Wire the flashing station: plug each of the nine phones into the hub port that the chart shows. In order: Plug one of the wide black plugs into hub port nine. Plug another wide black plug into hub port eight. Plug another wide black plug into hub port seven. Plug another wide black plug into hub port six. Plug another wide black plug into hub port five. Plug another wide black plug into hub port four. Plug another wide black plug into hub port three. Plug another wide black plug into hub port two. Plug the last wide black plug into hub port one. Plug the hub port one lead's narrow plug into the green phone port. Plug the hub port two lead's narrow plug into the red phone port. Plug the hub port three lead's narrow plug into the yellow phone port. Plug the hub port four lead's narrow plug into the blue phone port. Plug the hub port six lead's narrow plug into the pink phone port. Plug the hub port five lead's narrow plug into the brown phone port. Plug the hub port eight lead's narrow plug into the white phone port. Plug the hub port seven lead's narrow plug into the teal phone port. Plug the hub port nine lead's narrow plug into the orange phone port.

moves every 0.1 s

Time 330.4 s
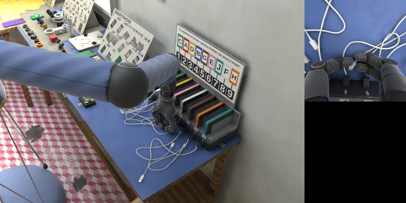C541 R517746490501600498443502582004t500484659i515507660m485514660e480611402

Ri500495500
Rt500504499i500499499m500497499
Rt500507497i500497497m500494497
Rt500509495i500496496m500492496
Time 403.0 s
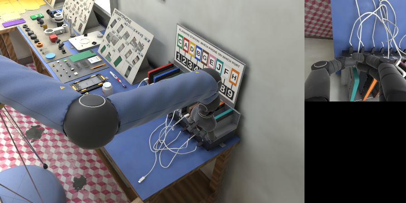C541 R551720458505595531438479575000t500489658i515501658m485515663e463608367

hold
R498498500500499500500
R499498500500497500500
R500498500500495500500
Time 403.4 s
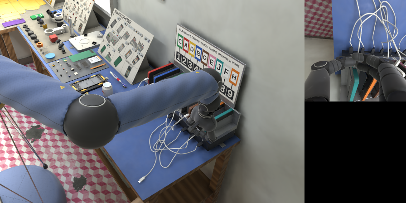C541 R551720458504595531436479574000t500489658i515501658m485515663e463608367

R500498501500495500500
hold
hold
hold
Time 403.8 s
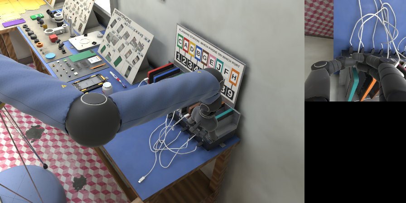C541 R551720458503595531433479571000t500489658i515501658m485515663e464608368

hold
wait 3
R499498501
R500498501
R500497502
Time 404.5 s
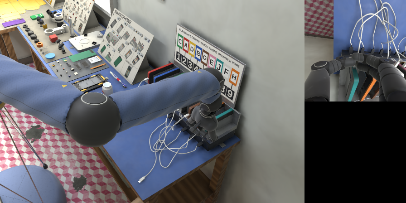C541 R552720458503595531433479572000t500489658i515501658m485515663e464608368

R500497502
R500498502t500507497m500486491
R501498501
hold
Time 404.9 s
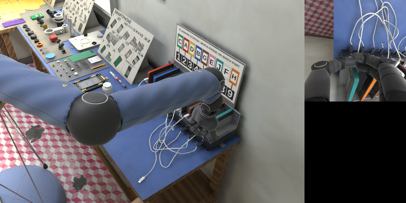C541 R552720459503595531433479572000t500489658i515501658m485515663e465608369

hold
hold
R499498502
hold
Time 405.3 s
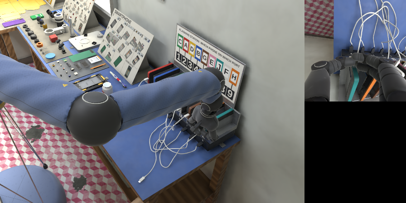C541 R552720459503595531433479572000t500489659i515500658m485515662e465608369

hold
hold
hold
Rt500509495m500487493
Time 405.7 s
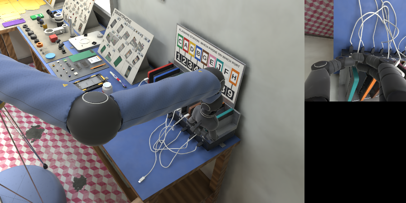C541 R552720459503595531433479572000t500488659i515500658m485514662e465608369

hold
hold
hold
hold
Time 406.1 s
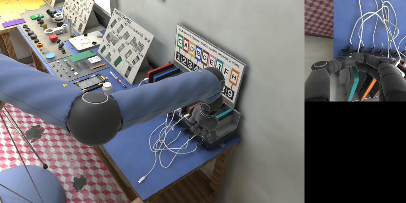C541 R552720459503595531433479572000t500489659i515500658m485515662e465608369

hold
hold
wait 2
R490499495499500500500
R481501490498500500500
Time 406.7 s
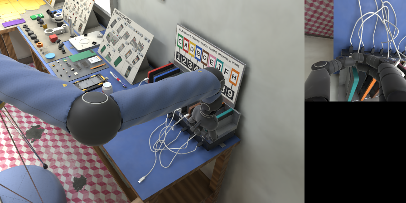C541 R551720458503595530433479572000t500489659i515500658m485515662e464608368

R476505487497499501500
R476507489496498501500
R477508491496498501500e497499496
R477509490496498502500
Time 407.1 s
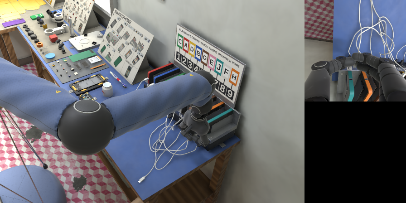C541 R542723453501597526432482571000t500489659i515500658m485515662e461609363

R477511491495497502500
R477513492495495501500
R478513494496494501500
R479514494497493501500
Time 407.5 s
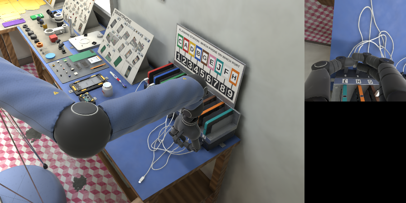C541 R533729450498598519428485568000t500489659i515500658m485515663e460609361

R480516496498492500500t500509494i500496498m500487493
R483518499497491499500
R489519505497492499500
R496519513497492500500
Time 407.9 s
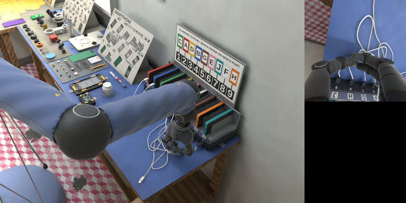C541 R527736449497599516421488560000t500489659i515500658m485515663e460611362

R504515518498494500500e518501525
R509511520498497499500
R511506519499499498500
R510504517
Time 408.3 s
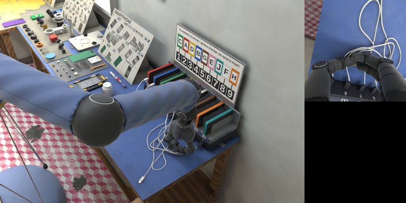C541 R529743456496599512417490555000t500489659i515500658m485515663e467611372

R506502510
hold
hold
hold
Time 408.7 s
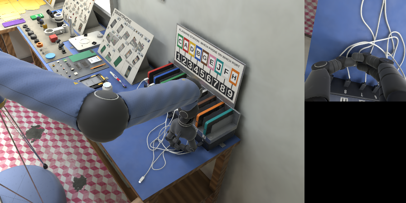C541 R532744459497599512417491555000t500489659i515500658m485515663e468612374

R498498502499506499500
R498499504498512500500
R498499504498515500500
R499499504498515500500
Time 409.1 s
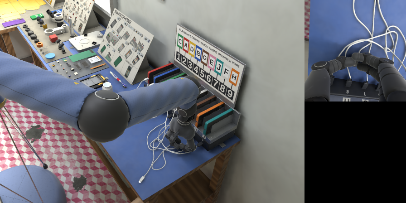C541 R531744460499599511425492566000t500489659i515500658m485515663e469612375

R499499504498515500500
R499500505498515500500
R498500505497514500500
R498501504496511499500e507500512
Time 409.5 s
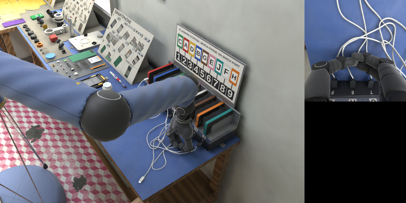C541 R531745462501600508441494581000t500489659i515500658m485515663e470613377

R498500503497507499500
R499499501
R499499499500500500500
hold
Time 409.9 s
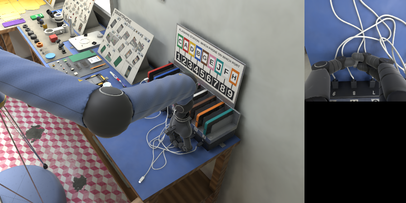C541 R531745463502600505446497584000t500489658i515500658m485515663e471613379

R499499500m500487493
Rt500504496i500502499m500491494
Rt500495500i500512501m500499496
Rt500489502i500518502m500505497
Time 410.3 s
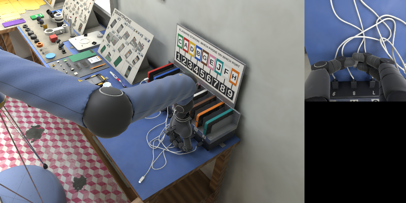C541 R531745463502600505446496584000t500488658i515503658m485515662e471613379

Rt500489502m500506498
Rt500493500i500511501
hold
hold
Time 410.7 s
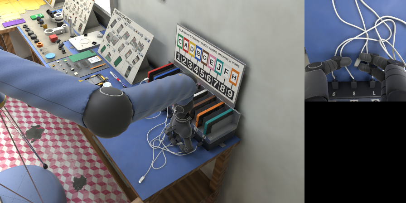C541 R531745463502600505446497584019t500478659i515519660m485520660e471613379

hold
hold
hold
R499499501499500500500
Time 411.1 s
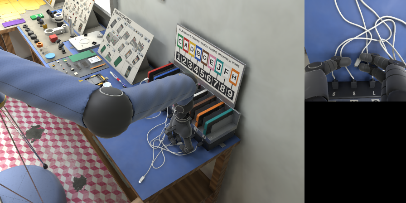C541 R531745463502600505446497584020t500478658i515520660m485521660e471613379

hold
hold
hold
hold
